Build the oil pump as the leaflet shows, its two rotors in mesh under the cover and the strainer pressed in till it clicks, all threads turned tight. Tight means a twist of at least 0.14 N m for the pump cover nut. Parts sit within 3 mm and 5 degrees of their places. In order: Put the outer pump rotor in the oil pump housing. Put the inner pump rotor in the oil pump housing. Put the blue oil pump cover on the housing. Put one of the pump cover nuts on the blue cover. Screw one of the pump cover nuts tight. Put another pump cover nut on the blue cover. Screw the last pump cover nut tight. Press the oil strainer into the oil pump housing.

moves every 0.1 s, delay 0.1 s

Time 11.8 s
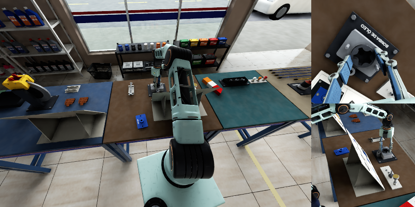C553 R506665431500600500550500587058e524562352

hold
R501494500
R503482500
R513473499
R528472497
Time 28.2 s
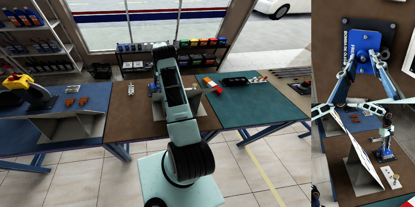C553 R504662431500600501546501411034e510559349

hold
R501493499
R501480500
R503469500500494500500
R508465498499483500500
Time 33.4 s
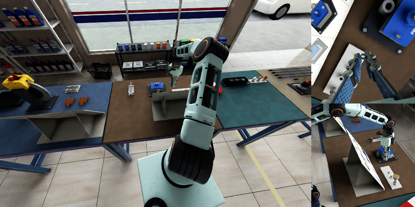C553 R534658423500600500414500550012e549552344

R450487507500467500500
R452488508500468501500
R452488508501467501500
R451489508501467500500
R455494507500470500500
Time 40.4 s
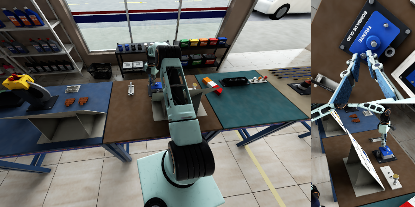C553 R494660429500600500593500464019e515559350

R500500500500440500500
R500500500500442501500
R500500500500441501500
R500500500500441501500
R500500499500441500500
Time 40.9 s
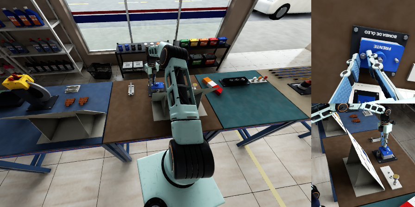C553 R494660429500600500580500561019e519560351

R500500500501441500500
R500500500501441501500
R500500500500442501500e513506502
R500500500500441500500
R501500500501441500500
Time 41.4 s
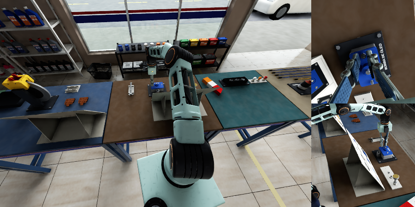C553 R495660429500600500480500598019e525562352

R500500500501442501500
R500500500500441501500
R500501501500442500500
R500502500501442500500
R500504500501441501500
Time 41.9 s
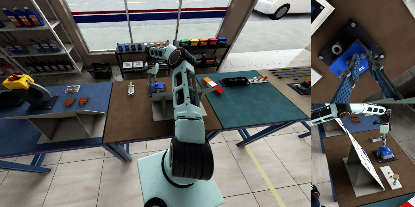C553 R495660429500600500403500525019e529565353

R501505500500445501500
R500503500500466500500
hold
R500500500
hold
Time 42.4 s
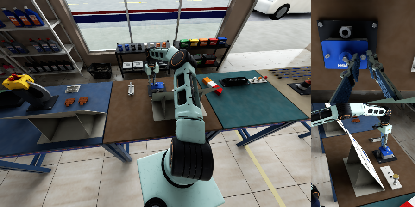C553 R495662429500600500408500462019e532568353

hold
hold
R500500500500500500481
hold
hold
hold
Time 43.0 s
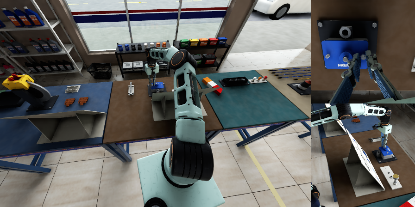C553 R495662429500600500407500462013e532568353

hold
hold
R500500500500513500500
R500500500500537500500e499499500
R500500500500554500500
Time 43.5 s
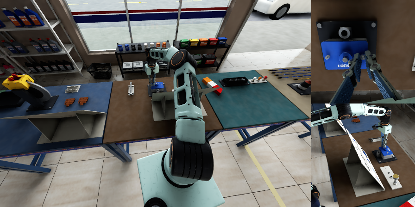C553 R495662429500600500405500469012e532568353

R500500500499559500500
R500500500499558499500
R500500500499558499500
R500500500499559499500
R500500500499559499500
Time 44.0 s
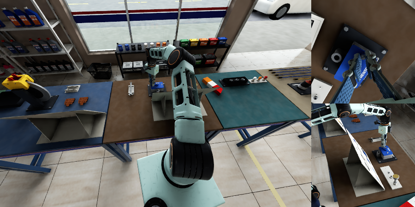C553 R495662429499600500428500569012e528565352

R500501500499559499500
R500501500499559499500e492497499
R500501500499559499500
R500501500499559499500
R500501500499559499500
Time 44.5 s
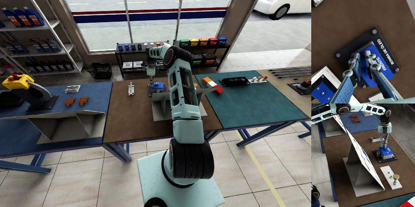C553 R495662429499600500531500595012e523562352

R500501500499558499500
R500501500499559499500
R500501500499559499500
R500501500500558499500
R500501500500559499500e492498498
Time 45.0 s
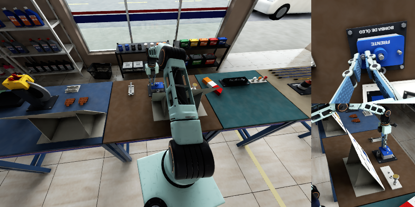C553 R495662429500600500599501514012e517561351

R500502500499558499500
R499502500499559499500
R499502500500558499500
R499502500500559499500
R499502500499558499500
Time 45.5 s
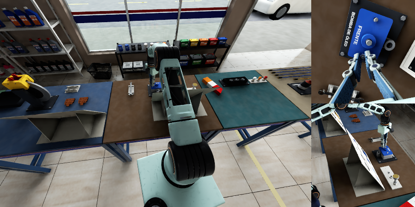C553 R494662429500600500555500416012e512560350

R499502500499558499500
R499502500500559499500
R499502500500559499500
R499502501500559499500
R499502501500559499500
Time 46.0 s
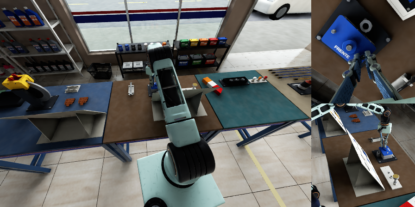C553 R494662429499600500448500414012e506560349

R499502501500546499500
R499502501500521499500e499501500
hold
R500502501500500500500
hold
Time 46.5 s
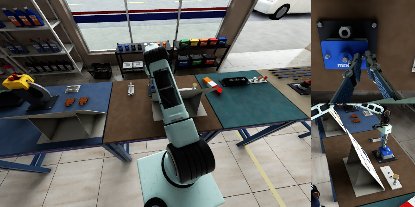C553 R494662429500600500407500462012e503561348

R500502501500499500510
R499502501500499500507
hold
hold
R501498500500487500500
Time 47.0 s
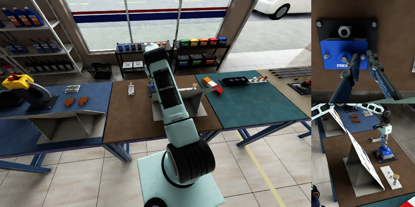C553 R494662429500600500408500462019e503561348

R501497500500463501500
R500496500500447501500
R500496500500441501500
R500497500500441501500
R500499500501440501500
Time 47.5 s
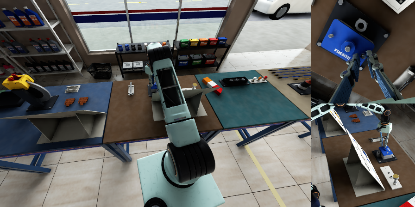C553 R494661429500600500454500411019e507560349

R500500500501441501500
R499500499500442500500
R500500500500442500500
R500500500500441501500
R501499500500441501500
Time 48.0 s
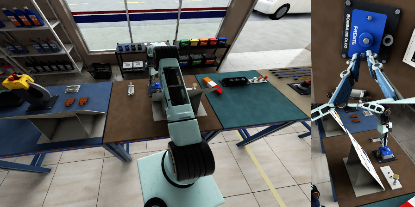C553 R494660429500600500561500420019e512559349

R500500499500441501500
R500500500500441500500
R500500500500441500500
R500500500500442501500
R500500500500442501500e514503501
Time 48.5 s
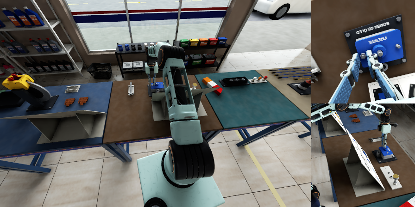C553 R494660429500600500598500520019e517560350

R500500500500441501500
R500500500500442501500
R500500500501441501500
R500500500501441501500
R500500500501442500500
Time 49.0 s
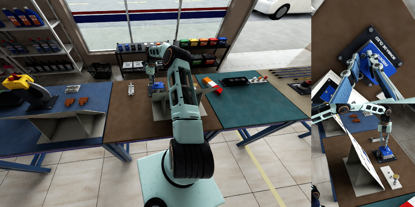C553 R495660429500600500524500597019e524562351

R500500500501441500500
R500500499500441500500
R501500500500441501500
R500500501500442501500
R500502500501441501500e510508503
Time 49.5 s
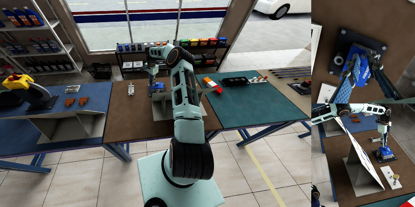C553 R495660429500600500424500565019e528564352

R500503500501441500500
R501504500501441500500
R500504500500454501500
R500502500500478501500
hold
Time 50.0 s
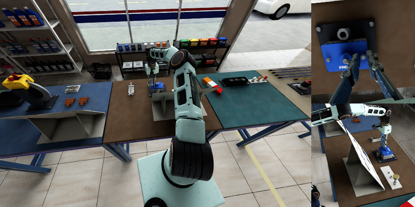C553 R495662429500600500406500466019e532568353

hold
hold
R500500500500501500481
hold
hold
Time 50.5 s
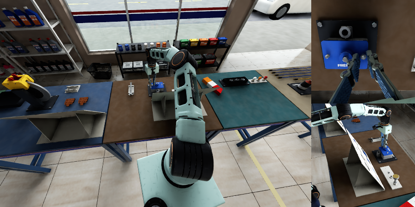C553 R495662429500600500407500462018e532568353

hold
hold
hold
R500500500500513500500
R500500500500537499500
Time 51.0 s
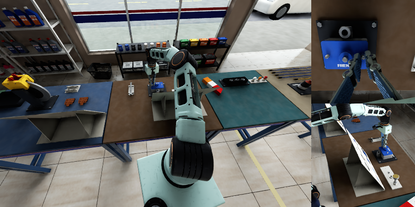C553 R495662429499600500406500465012e532568353

R500501500499553499500
R500501500499557499500e493498500
R500501500499558499500
R500501500499559499500
R500501500499558499500
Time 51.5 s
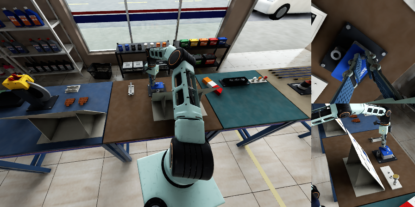C553 R495662429499600500421500561012e529566353

R500501500500558499500
R500501500499559499500
R500501500499559499500
R500501500499559499500
R500501500499559499500e493498498
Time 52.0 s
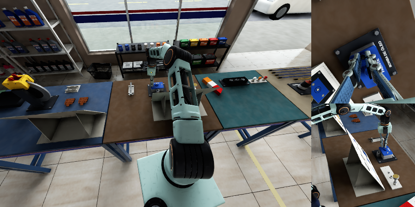C553 R495662429500600500520500598012e524563352

R500502500499559499500
R500502500499559499500
R500502500499559499500
R500502500499560499500
R500502500500560499500
